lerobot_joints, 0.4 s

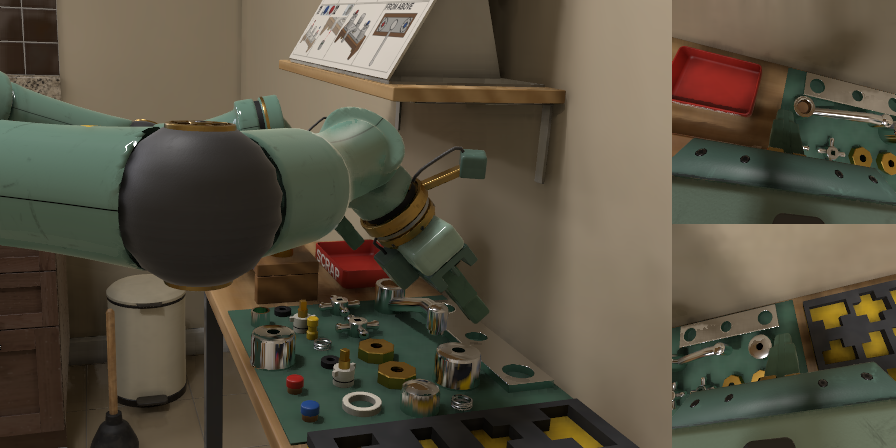R joints 105 43 -94 102 -150 80 45, 659 -202 112, 66 0 -75, 0 -100 0, 0. L joints 81 28 -66 102 69 -107 -83, 641 120 95, 66 1 -75, 0 -100 0, 0. Torso joints 227. Base. Camera 292 -846 385, 31 92 -25, 95 -31 4
{"right_j1.pos": 104.7, "right_j2.pos": 43.1, "right_j3.pos": -94.2, "right_j4.pos": 102.2, "right_j5.pos": -149.8, "right_j6.pos": 79.8, "right_j7.pos": 45.2, "right_grip.pos": 0, "left_j1.pos": 80.6, "left_j2.pos": 28.3, "left_j3.pos": -66.3, "left_j4.pos": 102.3, "left_j5.pos": 69.2, "left_j6.pos": -106.9, "left_j7.pos": -83.3, "left_grip.pos": 0, "t1.pos": 226.9, "forward.pos": 0.0, "left.pos": 0.0, "turn_left.pos": 0.0}

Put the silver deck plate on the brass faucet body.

{"right_j1.pos": 97.8, "right_j2.pos": 33.0, "right_j3.pos": -92.3, "right_j4.pos": 78.4, "right_j5.pos": -143.5, "right_j6.pos": 69.1, "right_j7.pos": 37.4, "right_grip.pos": 0, "left_j1.pos": 82.4, "left_j2.pos": 17.1, "left_j3.pos": -66.6, "left_j4.pos": 73.3, "left_j5.pos": 62.2, "left_j6.pos": -89.0, "left_j7.pos": -102.2, "left_grip.pos": 0, "t1.pos": 226.9, "forward.pos": -0.1, "left.pos": 0.2, "turn_left.pos": 0.0}
